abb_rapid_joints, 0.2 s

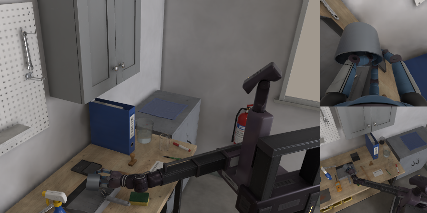R joints -95 158 180 -76 -47 151, 141 957 97, 65 74 -17, 75 -58 33, 5, tips 0 1 142, 12 11 150, -11 10 150. Torso joints 561. Camera -1042 1122 1063, 83 -35 -43, -37 -93 5
MoveAbsJ [-95.1,158.1,180.1,-76.3,-47.4,151.0], vmax, fine, tool0;
g_MoveTo 4.9;
Set_thumb [0.0,1.1,141.7];
Set_index [11.6,10.6,150.3];
Set_middle [-10.6,10.1,149.7];
Set_torso [560.6];

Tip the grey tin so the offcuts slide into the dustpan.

MoveAbsJ [-95.3,155.9,177.8,-80.3,-47.1,157.2], vmax, fine, tool0;
g_MoveTo 0.0;
Set_thumb [0.0,14.3,131.8];
Set_index [2.2,-1.5,144.3];
Set_middle [-1.4,-2.0,143.6];
